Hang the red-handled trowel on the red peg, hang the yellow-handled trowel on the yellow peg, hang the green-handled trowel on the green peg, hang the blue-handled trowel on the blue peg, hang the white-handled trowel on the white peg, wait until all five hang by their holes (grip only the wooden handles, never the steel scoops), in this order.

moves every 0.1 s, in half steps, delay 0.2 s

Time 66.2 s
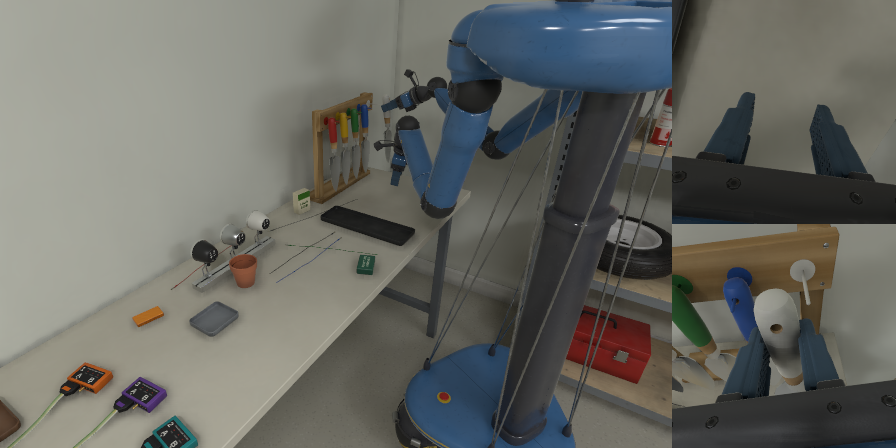C529 R548615691425543550555498584029e636626605 L554665624493594533532471590052e573644534

hold
hold
R503506506
R505516514
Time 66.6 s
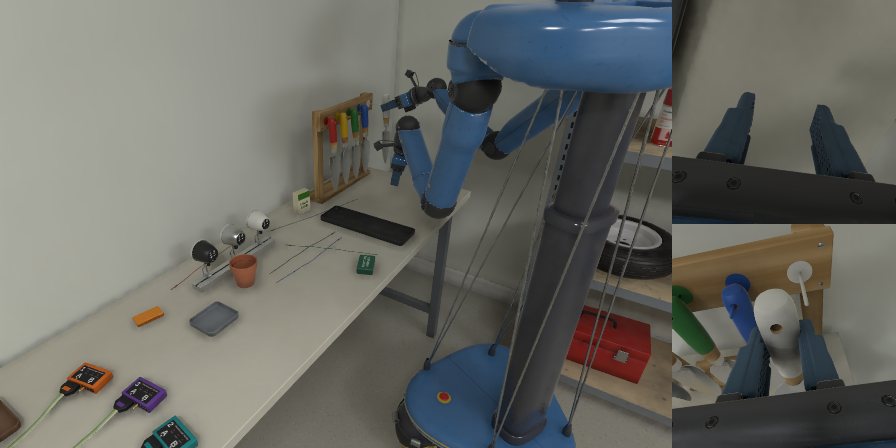C529 R548615692425542551556500583029e636626605 L554665624493594533532471590052e573644534

R508524520499500499500
R509528522
R506524519
R502518514500502500500
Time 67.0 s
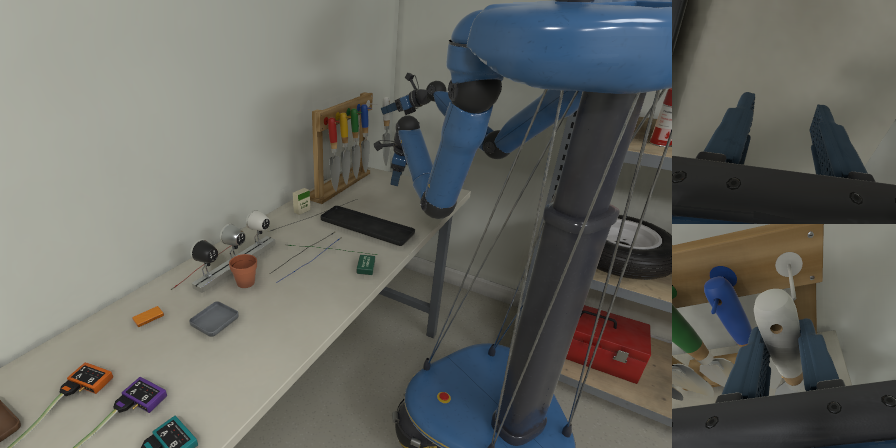C529 R549620696425543551556500583029e637626606 L554665624493594533532471590052e573644534

R497510511
R491504508
R490500507
R490498507
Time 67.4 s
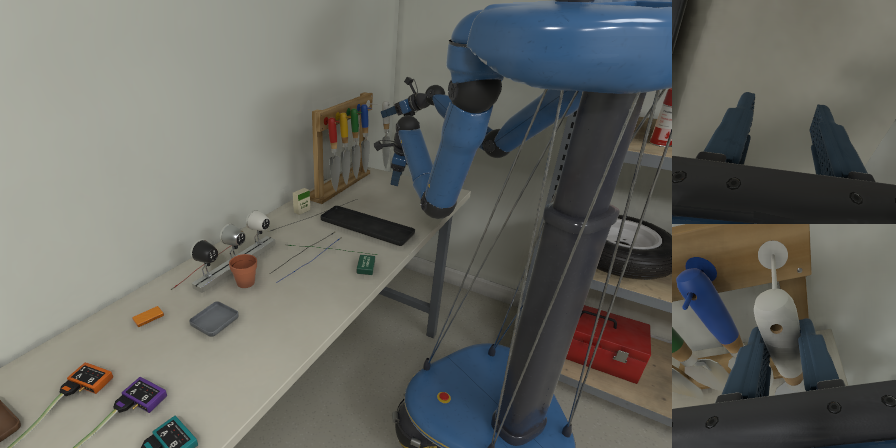C529 R549623699426543552557500582029e637625608 L554665624493594533532471590052e573644534

R488498508
R487500509
R483500511
R478498515
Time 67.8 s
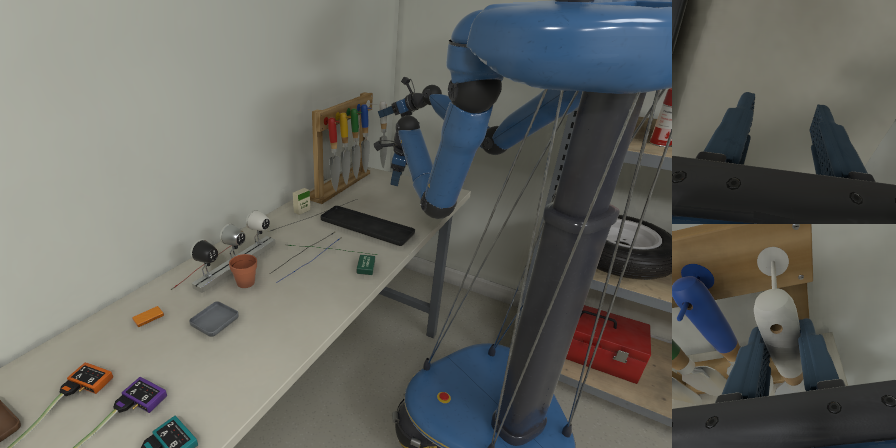C529 R546624701426543551557500582029e635622609 L554665624493594533532471590052e573644534

R475500517
R474502516
R477502513
R483500511
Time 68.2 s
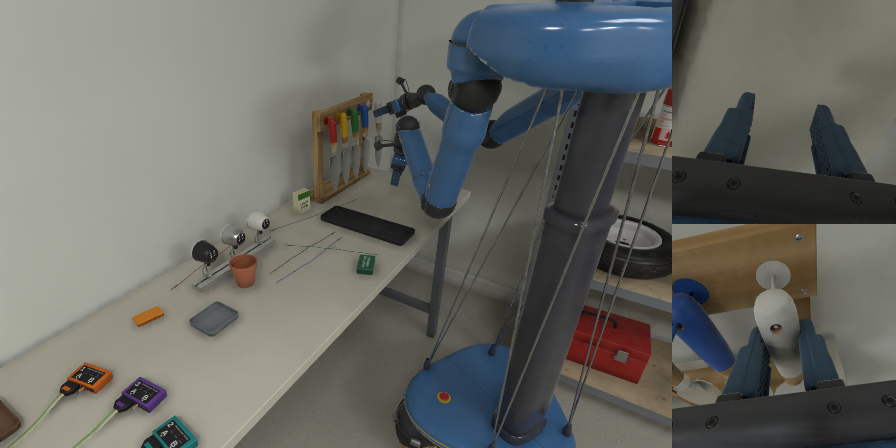C529 R540624705426543551557500582029e631617612 L554665624493594533532471590052e573644534

R491498505
R499498501
R500498500
hold
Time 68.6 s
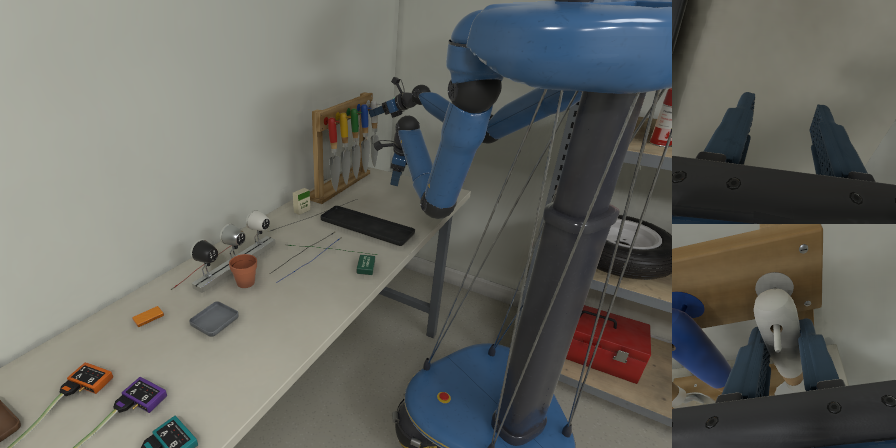C529 R538625706426543552557500582029e629614614 L554665624493594533532471590052e573644534

hold
R501500499500500500523
hold
hold
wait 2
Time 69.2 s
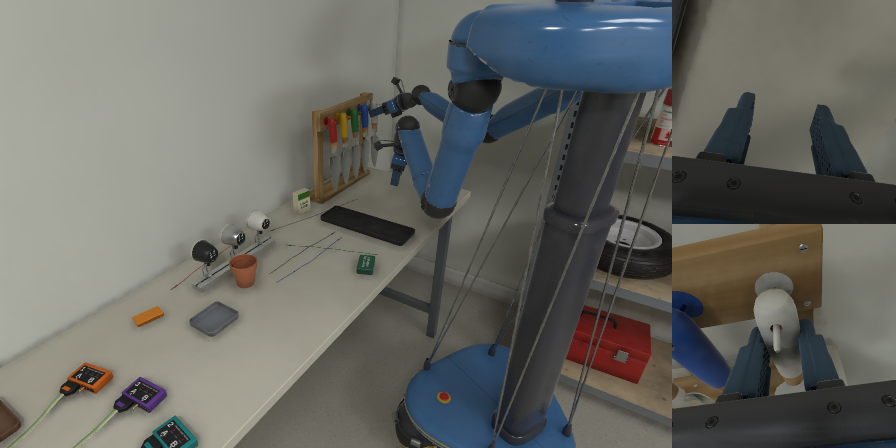C529 R538625707426543551557500582029e629614614 L554665624493594533532471590052e573644534

hold
R501500499
R512500492
R525500483
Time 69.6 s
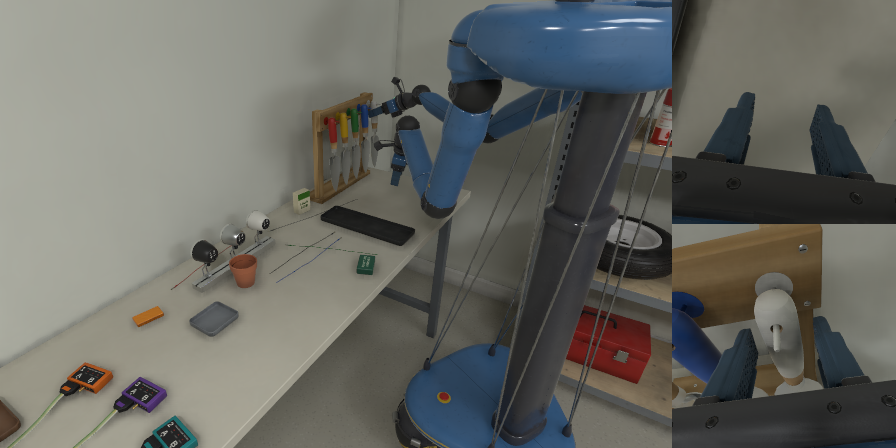C529 R538625706426543552557500582052e629615614 L554665624493594533532471590052e573644534

R541502470
R554502461499500499500
R564508457492500491500
R565512456487500482500
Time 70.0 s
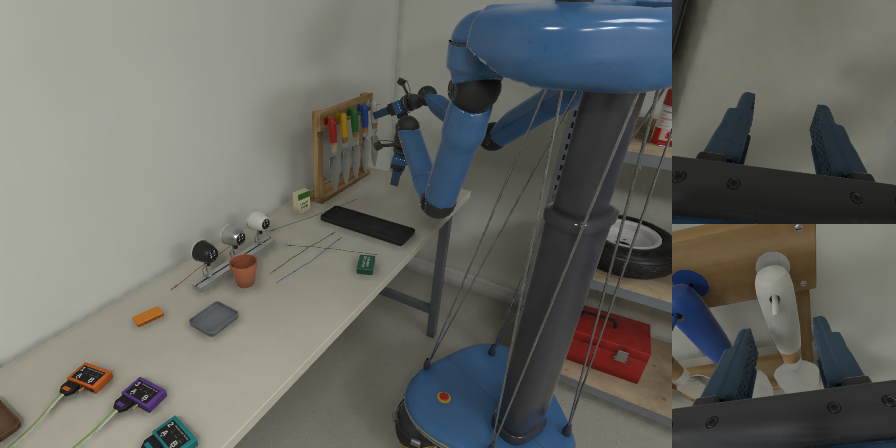C529 R546625700426544551557500582052e635623609 L554665624493594533532471590052e573644534

R558516460484500477500
R550518465481498474500
R547518468481500474500
R544516471484500477500
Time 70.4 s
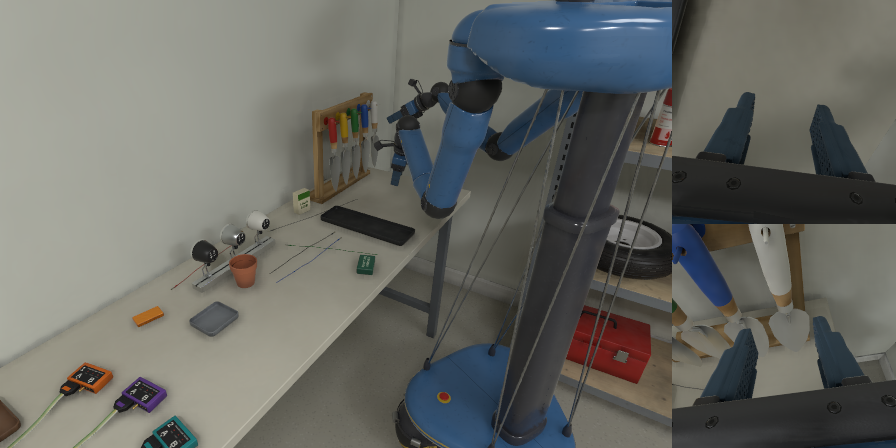C529 R559628691434560545557500582052e639627606 L554664624493594533532471590052e573644534

R535514476489500485500
R526510484496500493500
R513506491
R503502497499500499500
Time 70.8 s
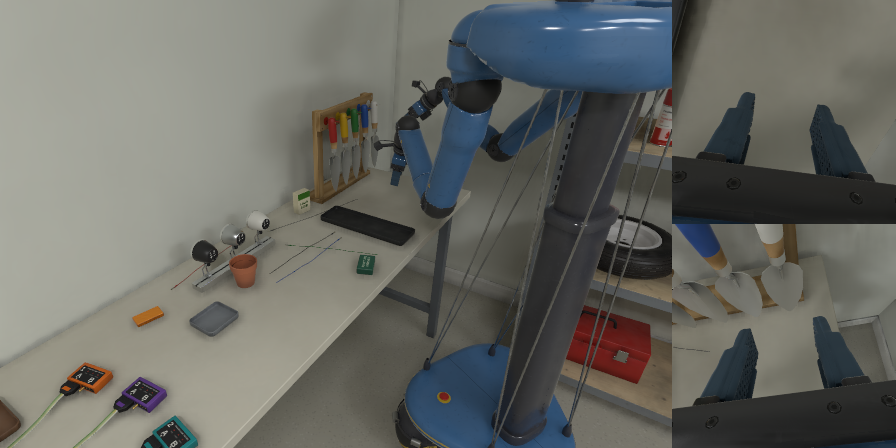C529 R567631686442571540557500582052e641629605 L554665624493594533532471590052e573644534

hold
hold
hold
hold
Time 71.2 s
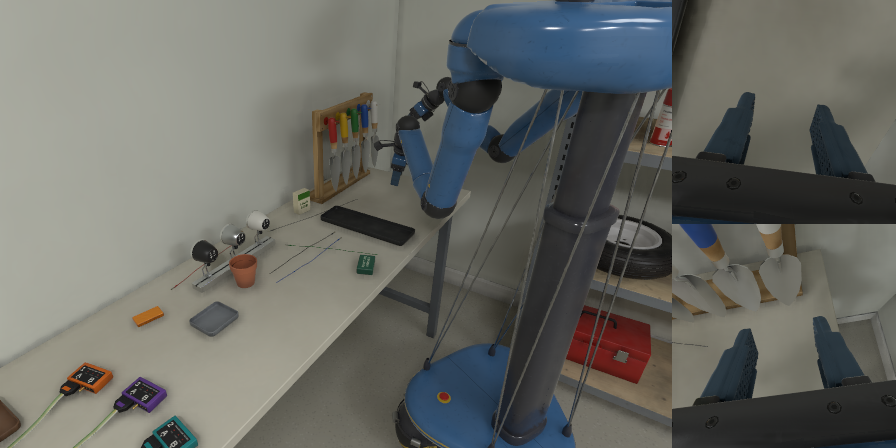C529 R568632686442571540557500582052e641629605 L554665624493594533532471590052e573644534

hold
hold
hold
hold
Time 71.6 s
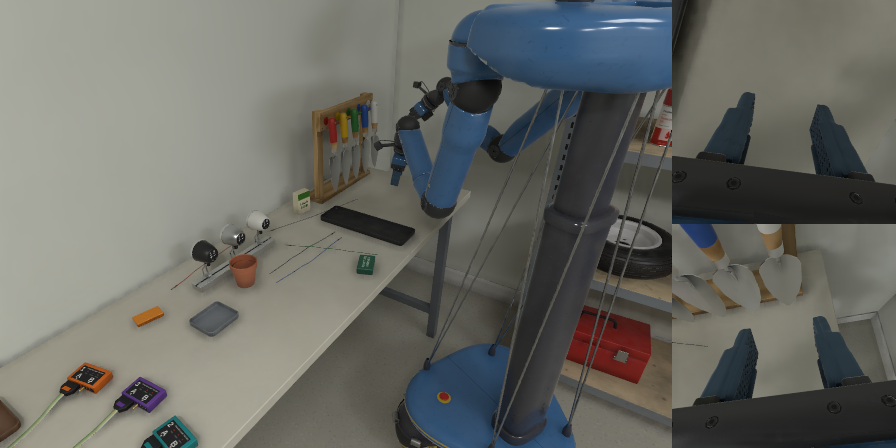C529 R568632686442571540557500582052e641629605 L554665624493594533532471590052e573644534

hold
hold
hold
hold
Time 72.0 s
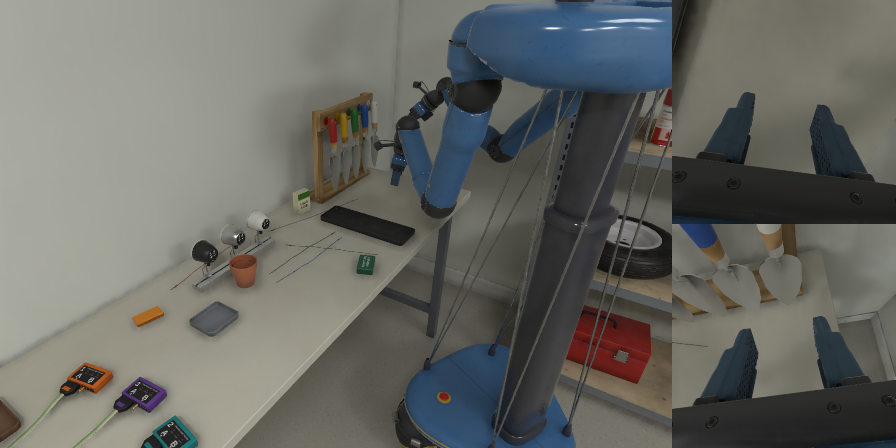C529 R568632686442571540557500582052e641629605 L554665624493594533532471590052e573644534

hold
hold
hold
hold
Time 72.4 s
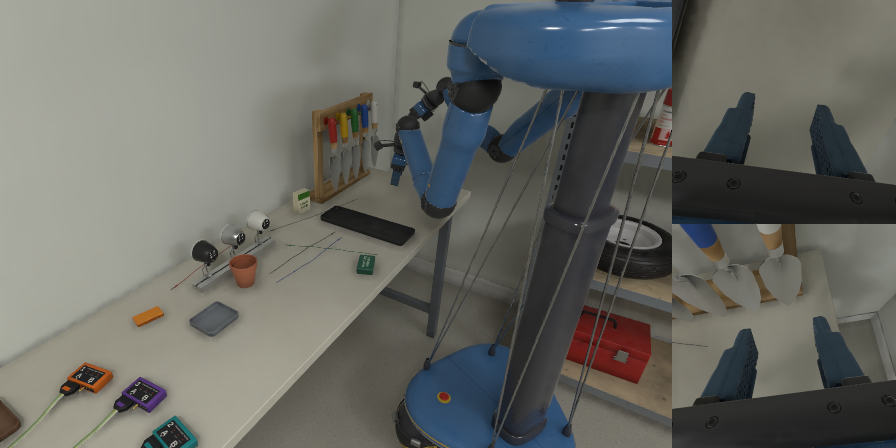C529 R568632686442571540557500582052e641629605 L554665624493594533532471590052e573644534

hold
hold
hold
hold
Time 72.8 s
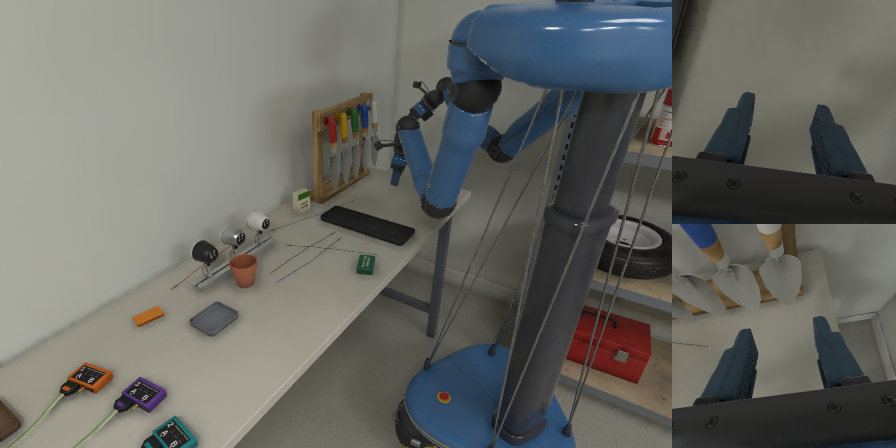C529 R568632686442571540557500582052e641629605 L554665624493594533532471590052e573644534

done
